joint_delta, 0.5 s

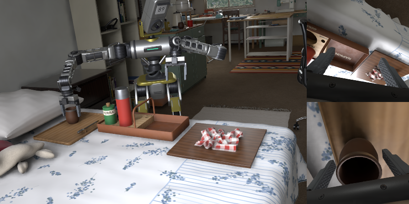R joints 91 81 -109 83 92 -73 25, 389 -526 58, 0 0 -100, 39 92 0, 100. L joints 78 39 -64 118 72 -101 58, 436 118 222, 33 -8 -94, 25 97 0, 94. Torso joints 229. Base. Camera 2136 26 641, -95 -3 -30, 0 99 -11

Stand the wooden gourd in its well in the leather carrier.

R499500501500500500500488 B500500500
